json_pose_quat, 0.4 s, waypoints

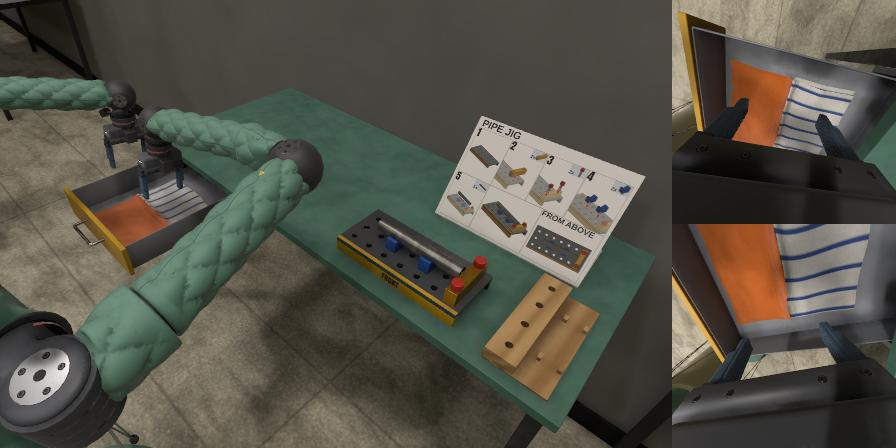R 658 215 895, -13 4 -99, 96 -26 -13, 95. L 716 421 896, -13 4 -99, 96 -26 -13, 94. Base. Camera -26 -711 1665, 68 35 -64, 48 -87 4
{"right": {"position": [0.658, 0.215, 0.895], "rotation": [0.054, -0.792, -0.607, 0.038], "gripper": 0.095}, "left": {"position": [0.716, 0.421, 0.896], "rotation": [0.054, -0.793, -0.606, 0.038], "gripper": 0.094}, "base": [0.000, 0.000, 0.000]}

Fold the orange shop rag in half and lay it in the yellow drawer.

{"right": {"position": [0.657, 0.215, 0.956], "rotation": [0.006, -0.793, -0.609, 0.008], "gripper": 0.109}, "left": {"position": [0.715, 0.421, 0.957], "rotation": [0.011, -0.794, -0.607, 0.007], "gripper": 0.108}}
